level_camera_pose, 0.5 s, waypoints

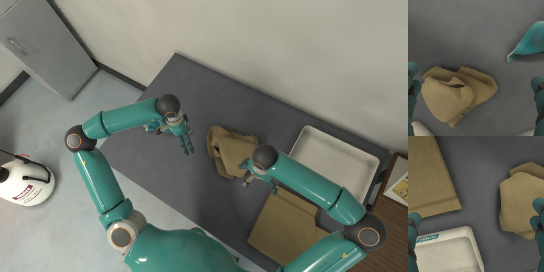R 100 941 226, 0 100 -1, -72 1 70, 126, tips 0 -75 146, 12 74 147, -12 74 147. L -180 924 396, -1 100 -1, -41 0 91, 126, tips 0 75 145, 12 -74 147, -12 -74 147. Base. Camera 1170, -9 92 39, 99 10 0
R525735307500600499428501570126t500500500i500500500m500500500 L455731349499600499459500591126t500500500i500500500m500500500 B500500500

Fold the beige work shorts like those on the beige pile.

R521740314500600499401500516126 L462735350499600500479500598126
